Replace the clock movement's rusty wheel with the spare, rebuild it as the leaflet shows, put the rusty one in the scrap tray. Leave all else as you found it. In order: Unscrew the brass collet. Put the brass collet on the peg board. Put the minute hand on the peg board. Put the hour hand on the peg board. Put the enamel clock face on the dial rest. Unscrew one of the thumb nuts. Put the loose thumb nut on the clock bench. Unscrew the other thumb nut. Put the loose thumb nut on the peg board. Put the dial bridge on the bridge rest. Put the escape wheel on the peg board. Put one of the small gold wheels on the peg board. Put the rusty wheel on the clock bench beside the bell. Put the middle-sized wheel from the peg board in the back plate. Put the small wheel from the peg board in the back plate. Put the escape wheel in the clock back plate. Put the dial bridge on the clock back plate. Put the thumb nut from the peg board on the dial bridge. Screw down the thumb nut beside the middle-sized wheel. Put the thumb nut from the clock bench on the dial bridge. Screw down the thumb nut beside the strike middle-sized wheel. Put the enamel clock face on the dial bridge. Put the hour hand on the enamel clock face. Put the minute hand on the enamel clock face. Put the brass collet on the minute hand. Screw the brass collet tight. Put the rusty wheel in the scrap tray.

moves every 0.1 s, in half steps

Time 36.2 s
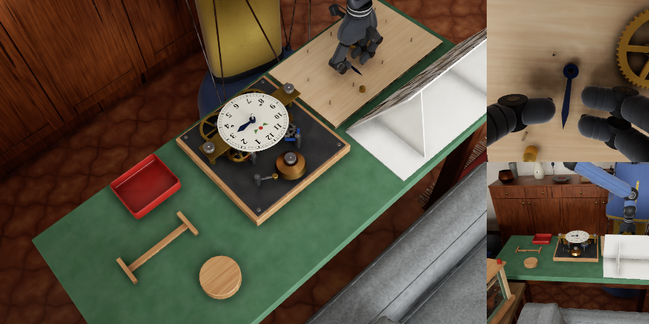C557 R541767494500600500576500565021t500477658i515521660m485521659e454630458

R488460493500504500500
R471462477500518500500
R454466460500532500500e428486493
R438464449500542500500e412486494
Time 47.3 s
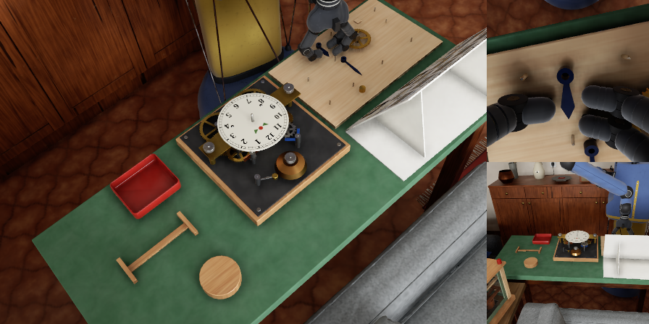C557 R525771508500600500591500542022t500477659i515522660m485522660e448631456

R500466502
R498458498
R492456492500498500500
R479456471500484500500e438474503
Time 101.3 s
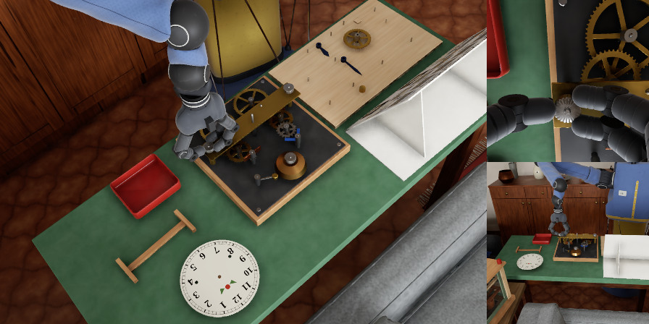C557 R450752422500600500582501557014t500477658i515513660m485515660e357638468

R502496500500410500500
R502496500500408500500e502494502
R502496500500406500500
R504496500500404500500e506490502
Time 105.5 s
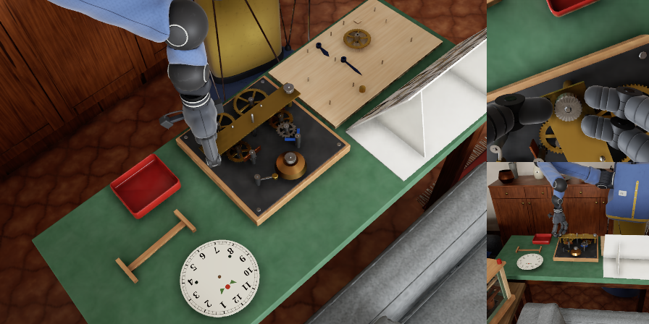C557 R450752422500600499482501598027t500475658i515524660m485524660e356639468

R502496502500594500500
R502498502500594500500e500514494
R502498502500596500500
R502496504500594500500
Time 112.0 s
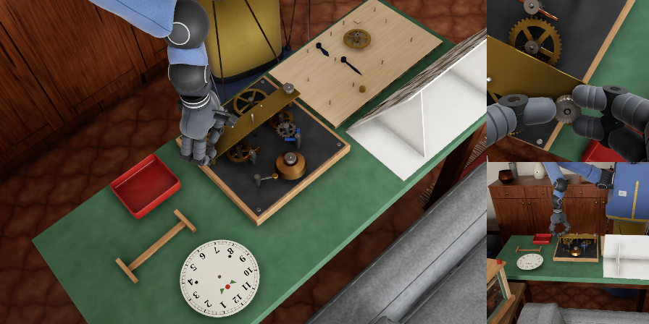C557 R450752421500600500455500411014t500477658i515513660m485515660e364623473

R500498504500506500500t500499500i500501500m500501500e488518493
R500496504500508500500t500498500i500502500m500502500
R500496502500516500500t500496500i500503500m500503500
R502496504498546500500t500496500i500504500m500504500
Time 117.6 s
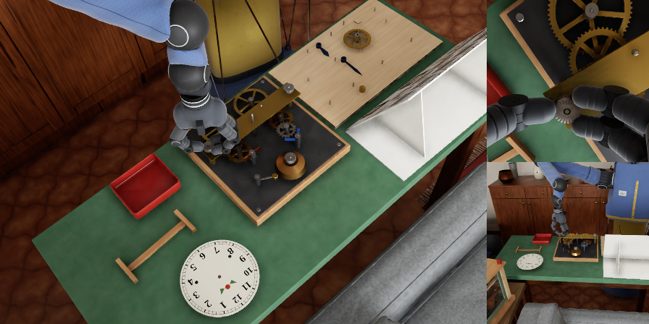C557 R450752422500600500599500517014t500477659i515513659m485515660e357638468

R502496500500410500500e500500500
R502496500500410500500
R502496502500408500500
R502496502500406500500e504492502
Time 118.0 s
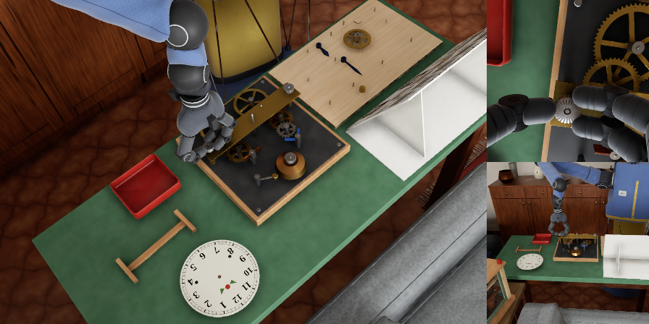C557 R450752422500600500564500577014t500477659i515513660m485515660e357637469

R502496500500404500500
R502496502500404500500e504490502
R502496502500404500500
R504496502500404500500e506488502
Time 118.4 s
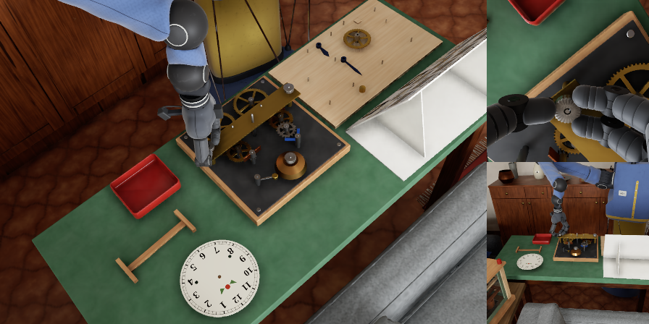C557 R450752422500600500496500600014t500478659i515513660m485515660e358634470

R504496502500404500500
R502496502498406500500e504488504
R502498502500406500500
R502496502500404500500e508488502
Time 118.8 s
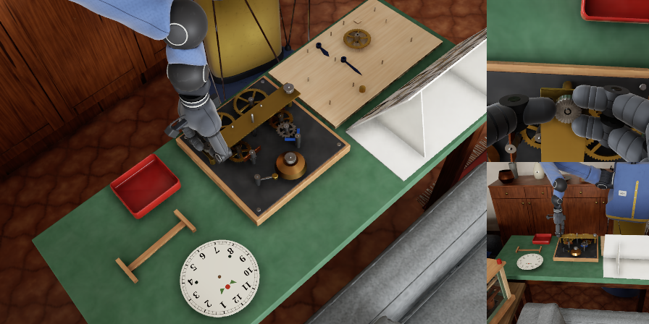C557 R450752422500600500437500578014t500478659i515514660m485515660e359631471

R502496502500404500500
R502498504500404500500e506486504
R502496504500404500500
R502496504500406500500
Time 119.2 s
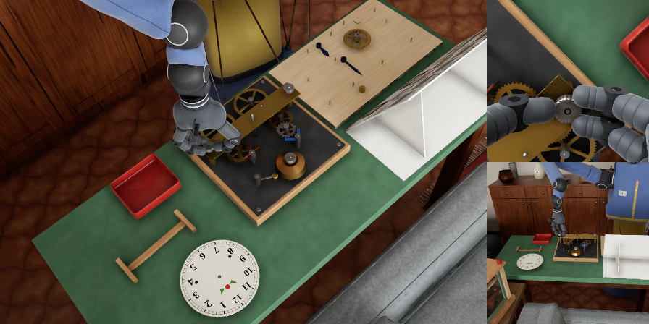C557 R450752421500600500400500505014t500478659i515514660m485515660e361627472

R502498504500406500500e508486504
R502496504500404500500
R502496504500404500500e510484504
R500498502500406500500
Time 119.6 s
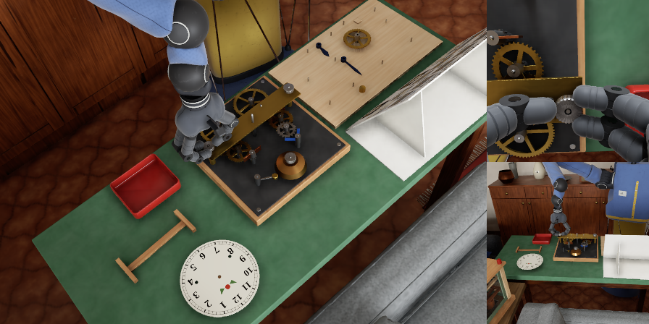C557 R450752421500600500422500437014t500478659i515514660m485515660e364623473

R500496504500412500500
R500498504500446500500e504492502
R500498502500482500500
Ri500496499m500494497
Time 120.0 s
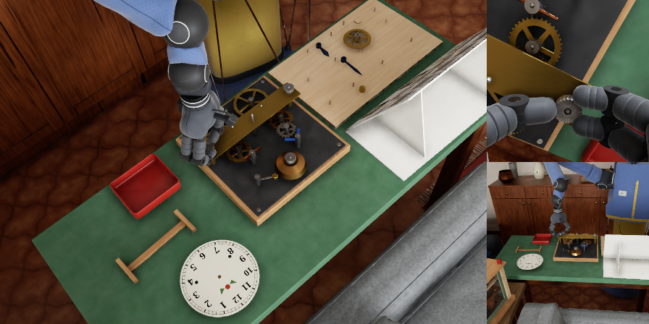C557 R450752422500600500456500410014t500478659i515514660m485515660e365620474

Rt500505498i500497499m500495498
Rt500504498i500498499m500496498
R500496502500502500500t500501500i500499500m500499500e492514496
R500496504500504500500t500499500i500501500m500501500e486522493
R502498504500508500500t500498500i500502500m500502500e484526491
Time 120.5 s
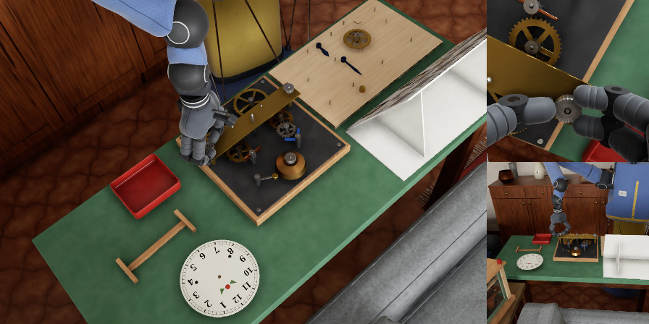C557 R450752422500600500454500411016t500477659i515514660m485516660e364622473

R502498504500516500500t500497500i500503500m500503500e483532487
R500498502500546500500t500496500i500504500m500504500e479540487
R502498502500576500500i500509500m500508500
R502498504500590500500t500499500i500509500m500506500
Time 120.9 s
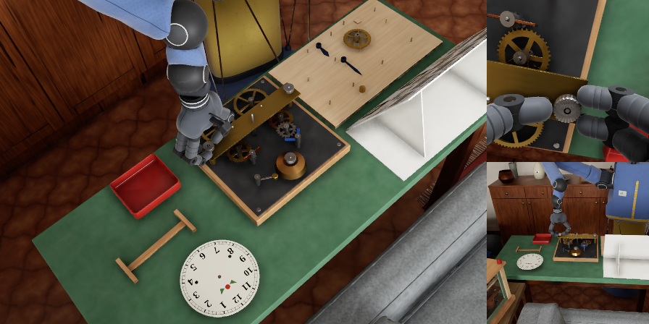C557 R450752422500600501427501432024t500473659i515519660m485520660e360629471

R502496502498594500500t500501500i500506500e490520494
R502496502498594500500i500502500
R502496504500592500500
R502498502500592500500e496518494
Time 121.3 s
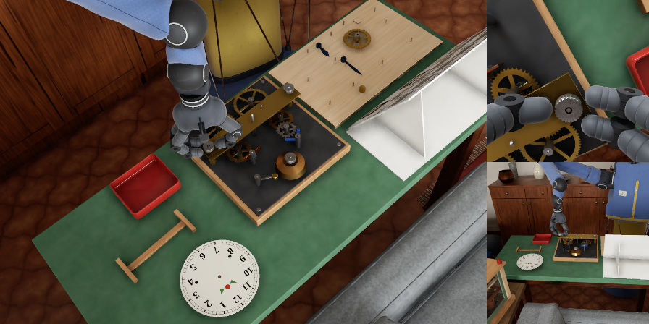C557 R450752422501600500400501497028t500474659i515525660m485524661e358633470

R502498502500594502500
R502496504500594502500
R500496502500592500500e492518494
R500498502500592500500
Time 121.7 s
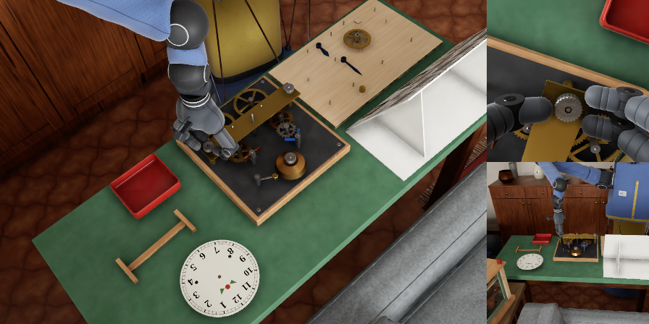C557 R450752422500600500423500564028t500474659i515525660m485524661e357636469

R502498502500592500500e496516494
R502498502500592500500
R502496502498594500500e496516496
R500496504498594502500
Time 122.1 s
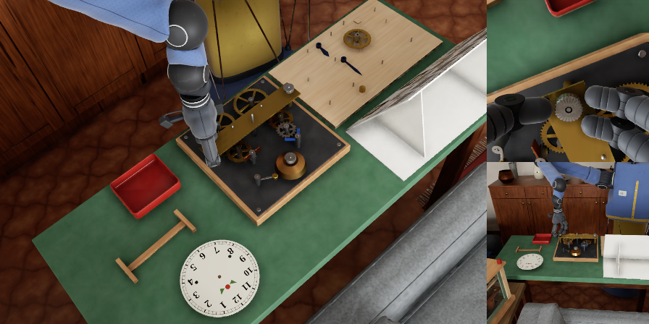C557 R450752421500600500484500599028t500474659i515525660m485524661e356638468

R502496504500592500500e496514496
R502498502500592500500
R500498502500594500500
R502498502500594500500e496514496
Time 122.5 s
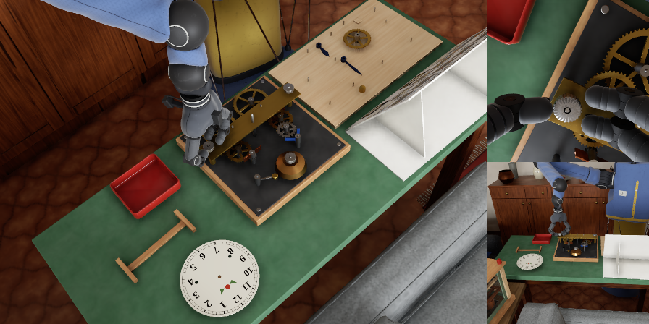C557 R450752422500600500545500589028t500474659i515525660m485524661e355642467

R502496502500592500500
R502496504500592500500
R500498504500592500500e498514496
R500498502500592500500
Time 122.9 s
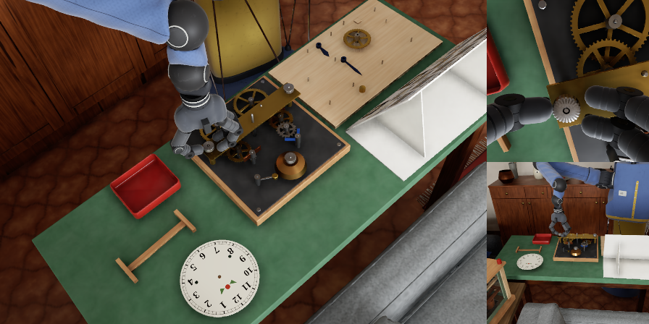C557 R450752422500600500596500529028t500474659i515525660m485524661e355644467

R502496502500594500500e498512496
R502496502500592500500
R502496504500564500500
R500498504500526500500
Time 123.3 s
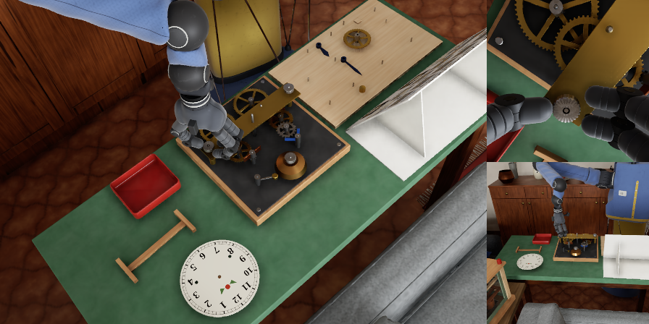C557 R450752422500600500594500467028t500474659i515525660m485524661e354646466

hold
hold
R502496502500496500500t500502500i500498500m500498500e504490502
Rt500506500i500495500m500494500e506482504
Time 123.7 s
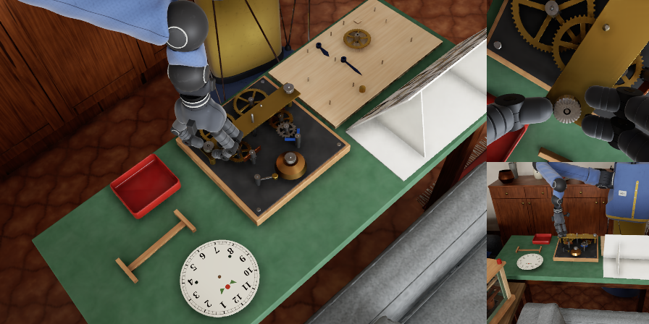C557 R450752422500600500594500465028t500474659i515525660m485524661e355645466

R502496502500494500500i500495500e506484504
R502498502500494500500t500500499i500495500m500494500e504488502
R502498502500494500500i500495500m500494500e504494500
R502498502500494500500i500495500m500494500
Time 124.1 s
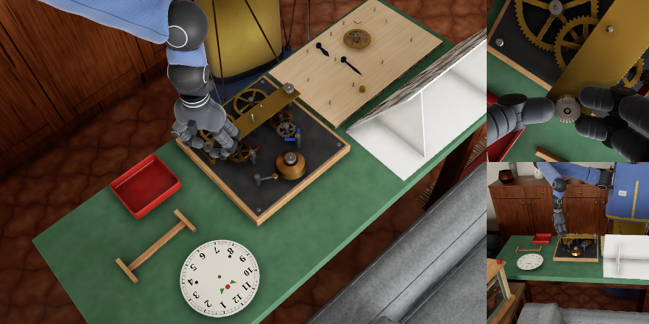C557 R450752422500600500595500469020t500476659i515519660m485517661e356641467

R502496502500496500500i500495500m500494500
R502496504500490500500i500495500m500500499
R502496504498456500500i500495500
R500496504498422500500t500503500i500500499m500498499e504492502
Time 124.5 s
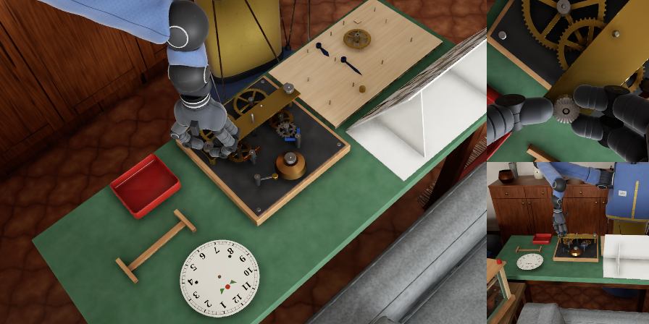C557 R450752422500600500599500486017t500475659i515514661m485515660e356641468

R500496504500408500500t500505499i500499499m500495499
R500496502500406500500t500506498i500497497m500493498e506490502
R500498502500406500500t500507497i500496498
R502496502500410500500
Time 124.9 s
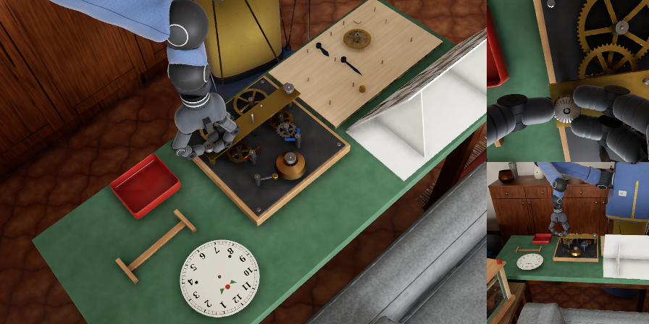C557 R450752422500600500584500554015t500476659i515514660m485514660e357638468

R502498502500412500500
R502498502500410500500
R502496502500406500500
R502496502498404500500
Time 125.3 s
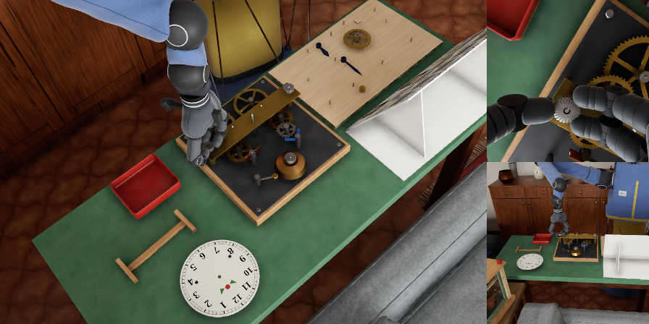C557 R450752422500600500529500596014t500477659i515514660m485514660e357637469

R502496502498406500500e504490502
R502496502500406500500
R502498502500406500500e508488502
R502498502500406500500
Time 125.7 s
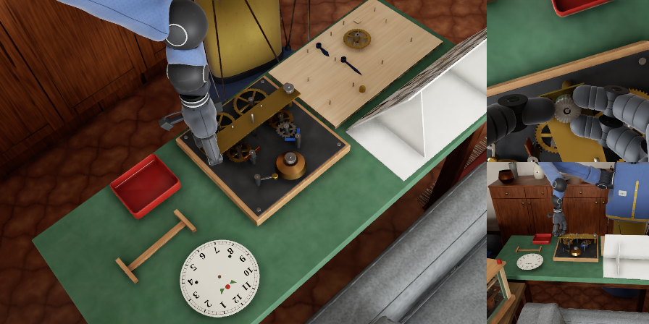C557 R450752422500600500458500591014t500477658i515514660m485514660e358634470

R502496502500404500500
R502496502500404500500e506488502
R504498502498406500500
R504498502498406500500e508486502
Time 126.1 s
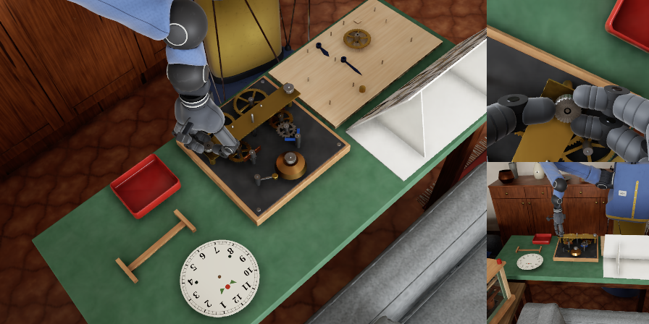C557 R450752422500600500408500540014t500477658i515514660m485514660e359631471

R502496502500404500500
R502498502500404500500
R502498502500406500500e508488504
R502496504500406500500
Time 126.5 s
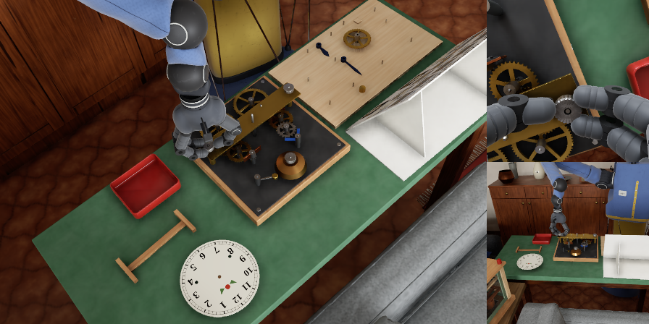C557 R450752421500600500405500468014t500477658i515514660m485514661e361627472

R502496504500406500500e510484504
R502498502500406500500
R502498504500430500500
R502498504500470500500
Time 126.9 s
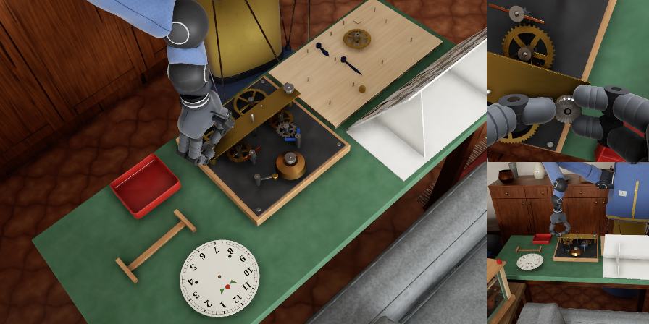C557 R450752422500600500444500417014t500477658i515514660m485514661e363624473

R500498502500494500500
hold
hold
R502496504t500503498i500497499m500495498
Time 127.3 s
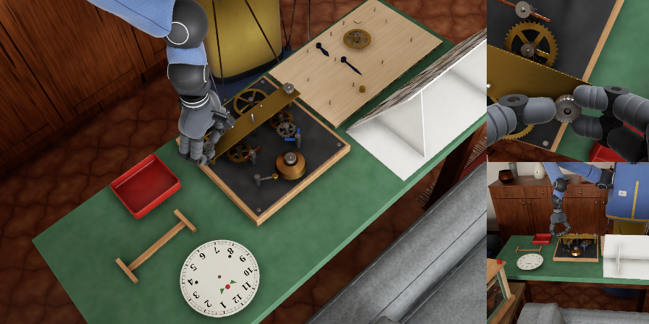C557 R450752422500600500447500415014t500477658i515514660m485514661e363624473

R502494504e492514496
R502492502e488520493
R502492502t500504498e488520493
R502492504t500505497i500497498e492518494
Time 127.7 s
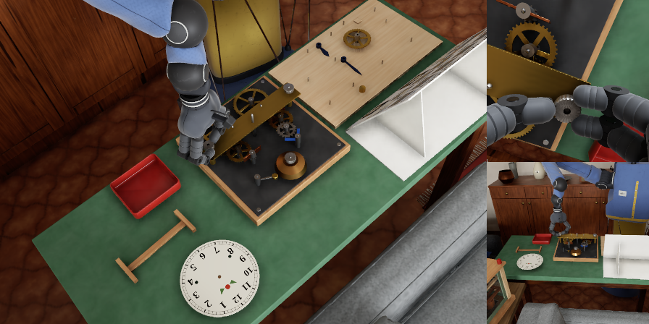C557 R450751421500600500447500415015t500477658i515514660m485514661e361626472

Rt500504498i500498499
hold
Rt500504498i500497498
Rt500505498m500494498
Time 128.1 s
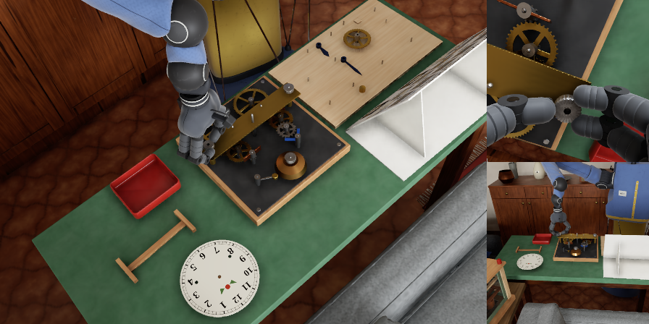C557 R450751422500600500447500415015t500477658i515514660m485514661e361627472

R502486502i500496498e492510498
R502470502m500494497e484520497
R504460500e488514497
R506456496
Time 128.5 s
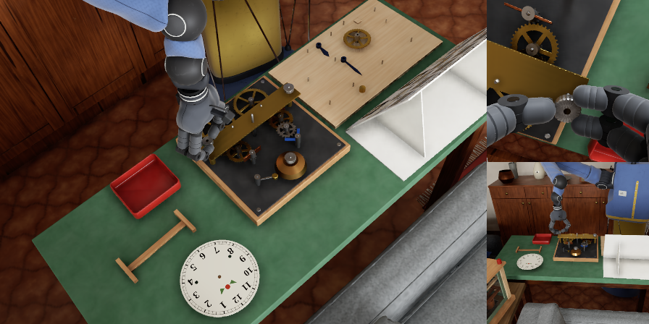C557 R450746421501600500447501415014t500477658i515514660m485514661e359629472

R515470487500520500500i500497499
R527492473500548500500t500504498i500498499m500495498
R536510460500572502500
R542520452500588502500t500505498i500497499e552520462
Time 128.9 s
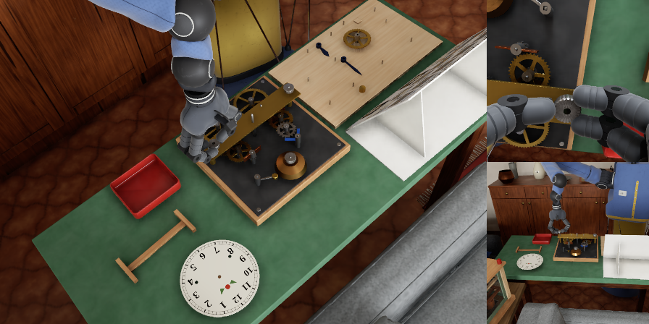C557 R455744415500600501422501437014t500477658i515514660m485514661e365630468

R546524450498596500500m500494497e552524462
R544522450498598500500e550530462
R544522450498596500500i500496498e550534464
R542522450498592500500e550532466
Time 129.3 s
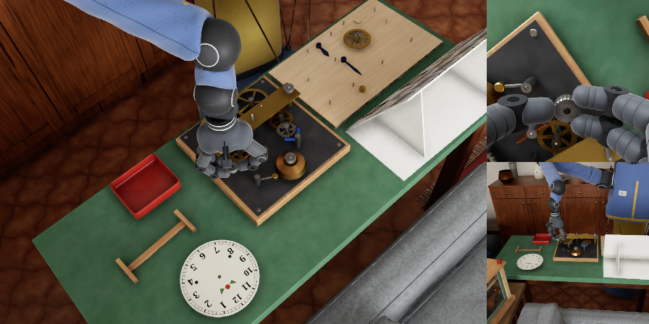C557 R464749405500600501400500498014t500477658i515514660m485514661e377635460

R542520452496592500500e553524470
R544520450496596500500e555528470
R546524448498600500500e558540466
R548524446498602500500e562546465
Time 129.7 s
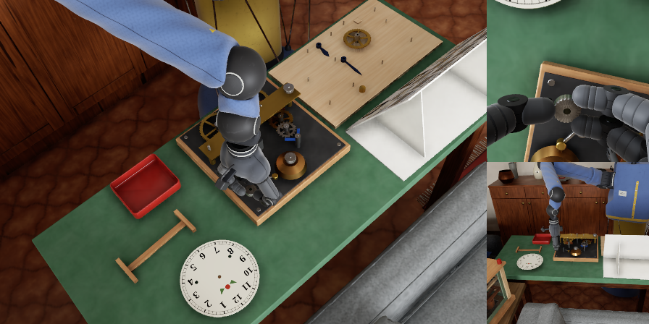C557 R475755391500600501431499572014t500477658i515513660m485514661e390641453

R548524446498602500500e562550467
R548524446496602500500e563550471
R546524446496602500500e567554471
R544524450498598500500e569542477
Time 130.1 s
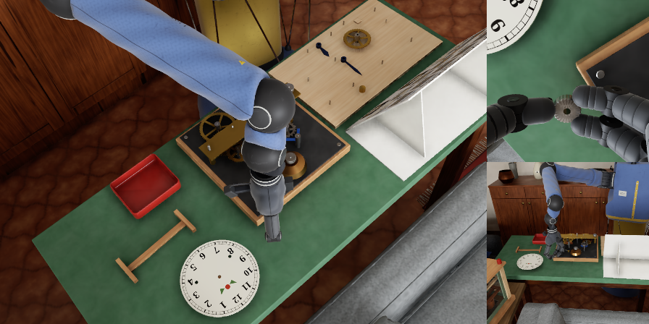C557 R485761378500600501503499600014t500477658i515513660m485514661e404651447

R538526458498584500500e565538481
R527530471496554500500e547538484
R515538485496526500500
R506538494
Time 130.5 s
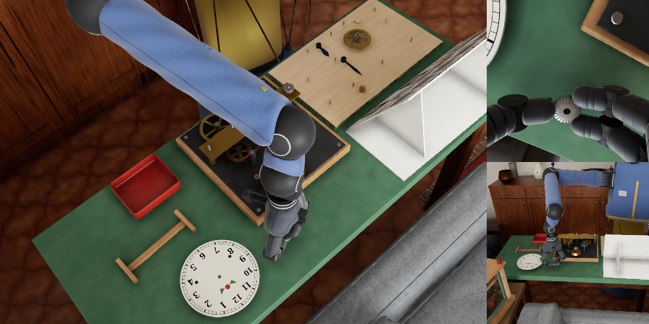C557 R491768371500600501545500589014t500477658i515513660m485514661e414658444

R502534502
R502518504500500500500t500504498i500498499m500495497
R500506504
hold
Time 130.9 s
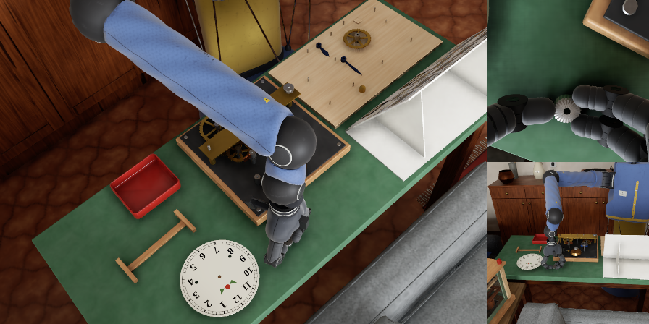C557 R491774371500600500547500588014t500477658i515514660m485514661e414661443

R500498502m500495498
hold
hold
Rt500503499i500499500m500497499
Rt500501500m500499500
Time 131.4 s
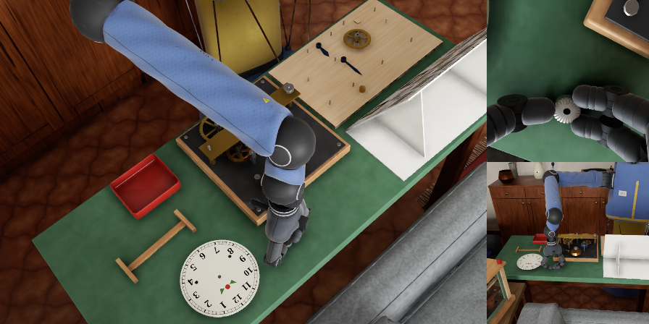C557 R491775371500600500547500588014t500477658i515514660m485514661e414661443

Rt500499500i500501500m500501500
Rt500498500i500502500m500502500
Rt500496500i500504500m500503500
Rt500496500i500506500m500505500
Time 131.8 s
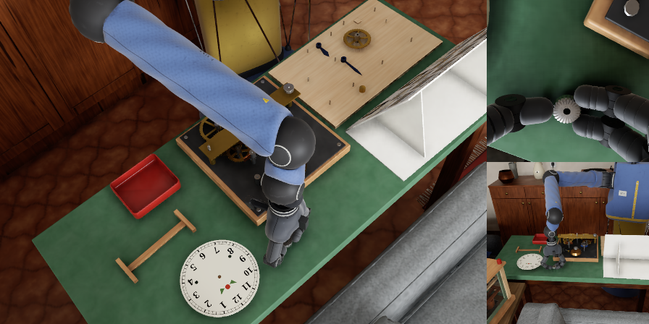C557 R491775371500600500547500588018t500475659i515515660m485516661e414661443

Rt500492500i500513500m500514500
Rt500497500i500510500m500515499
Rt500499500m500514499
Rt500494503i500501500m500504499
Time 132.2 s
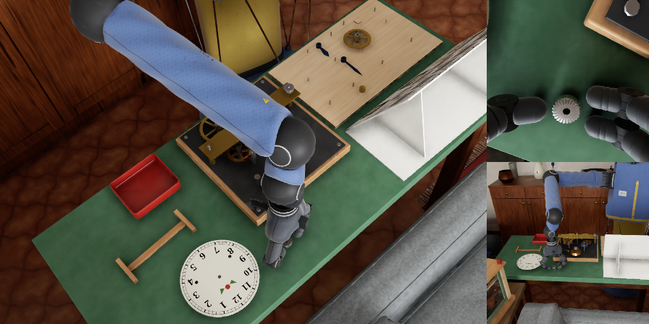C557 R491775371500600500547500588036t500469659i515526660m485530660e414661443

Rt500496502i500498499m500496499
Rt500503500i500501500m500496501
Ri500501500m500497501
Rt500507498
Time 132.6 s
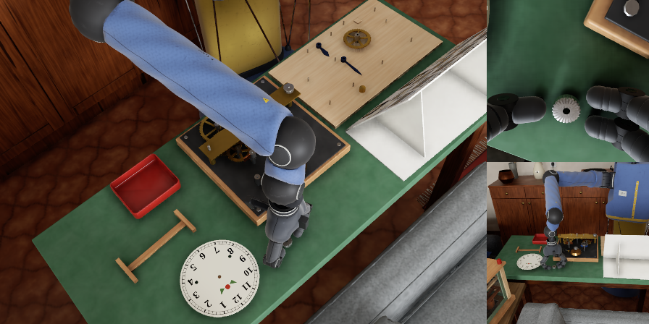C557 R491775371500600500547500588035t500470659i515527660m485528660e414661443

hold
Rt500501499
Rt500499500
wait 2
R502480502
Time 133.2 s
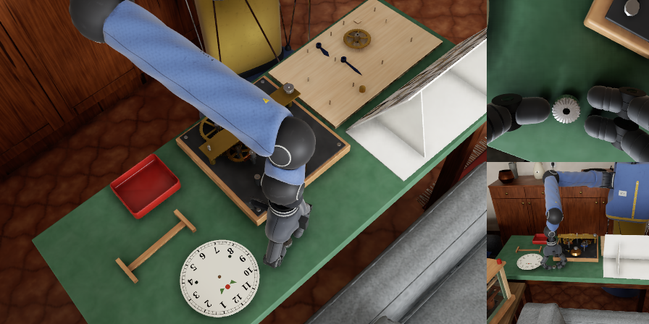C557 R491775371500600500547500588032t500472658i515527660m485527660e414661443

R502464504
R502456510498502500500
R501456520500508500500e496478506
R502456544500526500500e487460511
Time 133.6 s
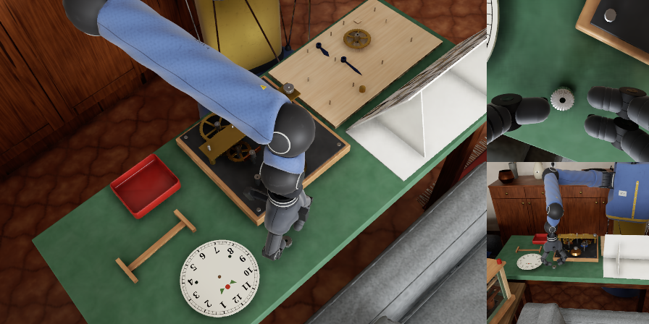C557 R491768372500600500548500588033t500472658i515527660m485527660e412656444

R507456572500542500500e473462513
R506452590500554500500e467456517
R506452596502560500500e467458519
R508454598502560500500e473454521
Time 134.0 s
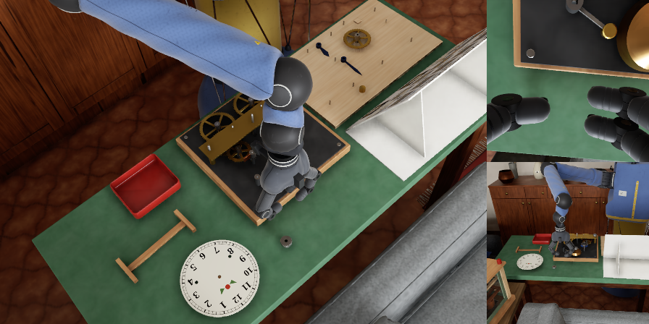C557 R493757390500600499578501562033t500472658i515527660m485527660e404645449

R508458600502562500500e473466517
R507462604502564500500e469486511
R507470606504564500500e470498507
R509476607504566500500e474504503
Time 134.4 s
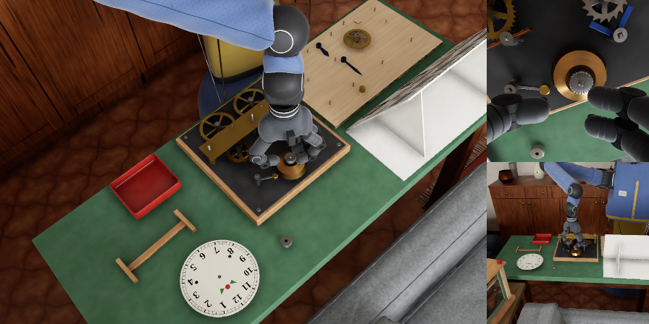C557 R494750410500600498597501525033t500472658i515527660m485527660e396639453

R509482607502568500500e478508501
R509484609502568500500e482508501
R509484609504566500500e486500503
R509484607504566500500e495474512
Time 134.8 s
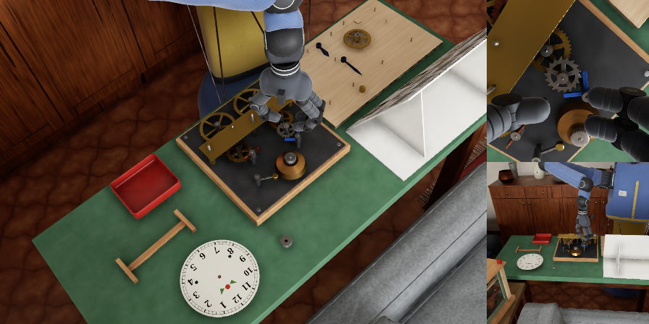C557 R496746436500600499595500468033t500472658i515527660m485527660e392639454

R509484605502564500500e499466514
R508486596502558500500e503464516
R506492586504552500500e505468514
R505508562504536500500e506490504
